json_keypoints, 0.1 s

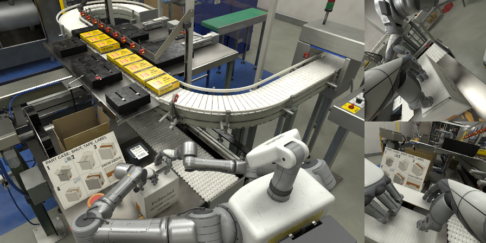R 668 149 236, -1 38 -93, 98 20 8, 59, tips 12 13 134, 25 87 135, 7 88 135, -11 90 130. L 598 252 222, 15 -1 -99, -21 98 -4, 50, tips 13 -18 133, 25 -83 136, 6 -84 135, -11 -85 131. Base. Camera -286 516 1362, 70 -36 -62, -45 -89 1
{"right": {"points": [668.5, 104.3, 347.1, 629.4, 141.4, 233.0, 706.1, 157.5, 238.9], "thumb": [12.4, 12.9, 133.8], "index": [24.9, 87.3, 135.3], "middle": [6.7, 88.2, 135.0], "ring": [-10.6, 90.4, 130.4]}, "left": {"points": [580.0, 253.5, 340.2, 591.1, 286.4, 220.1, 605.4, 218.1, 223.0], "thumb": [13.3, -17.7, 133.3], "index": [24.8, -83.3, 135.7], "middle": [6.4, -84.3, 135.3], "ring": [-11.2, -84.8, 131.4]}, "base": [0.0, 0.0, 0.000]}

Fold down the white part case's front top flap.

{"right": {"points": [667.2, 103.4, 331.0, 625.2, 140.5, 217.9, 701.5, 156.5, 221.7], "thumb": [12.3, 12.8, 133.4], "index": [24.9, 87.6, 135.3], "middle": [6.7, 87.0, 135.0], "ring": [-11.9, 87.8, 131.2]}, "left": {"points": [580.4, 254.0, 338.2, 591.1, 286.6, 218.0, 605.6, 217.9, 221.2], "thumb": [13.2, -17.7, 134.3], "index": [24.8, -83.1, 135.7], "middle": [6.5, -84.2, 135.3], "ring": [-11.2, -84.9, 131.3]}, "base": [0.2, 0.1, 0.000]}
